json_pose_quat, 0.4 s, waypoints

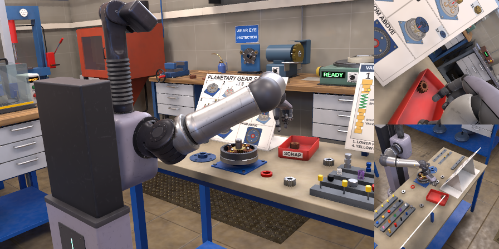R 574 -229 911, 0 -6 -100, 100 0 0, 21, tips 12 16 104, 13 63 105, 5 36 62, -8 34 55. Base. Camera -599 -863 1268, 71 66 -24, 67 -74 -6
{"arm": {"position": [0.574, -0.229, 0.911], "rotation": [0.023, 0.706, 0.707, -0.020], "gripper": 0.021, "thumb": [0.012, 0.016, 0.104], "index": [0.013, 0.063, 0.105], "middle": [0.005, 0.036, 0.062], "ring": [-0.008, 0.034, 0.055]}, "base": [0.000, 0.000, 0.000]}

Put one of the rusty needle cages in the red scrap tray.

{"arm": {"position": [0.432, -0.124, 0.923], "rotation": [0.059, 0.705, 0.704, -0.061], "gripper": 0.022, "middle": [0.005, 0.037, 0.062]}}
